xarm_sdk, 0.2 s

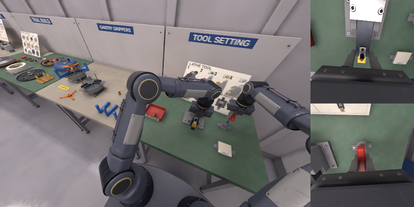R 588 -236 105, 2 -3 -100, -1 -100 3, 17. L 477 -40 111, -1 0 -100, 1 -100 0, 38. Base. Camera 47 32 627, 63 29 -72, 41 -91 0
right.set_servo_cartesian([587.6, -236.4, 104.7, 178.4, -1.0, -0.8])
right.set_gripper_position(133)
left.set_servo_cartesian([476.7, -39.8, 110.7, -179.8, 0.5, 0.7])
left.set_gripper_position(292)
base.move(0.0, 0.0, 0.0)

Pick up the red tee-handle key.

right.set_servo_cartesian([589.2, -238.5, 145.7, 179.8, -0.3, 0.2])
right.set_gripper_position(4)
left.set_servo_cartesian([474.9, -32.1, 146.0, -179.8, 0.4, 0.6])
base.move(0.1, 0.2, 0.0)
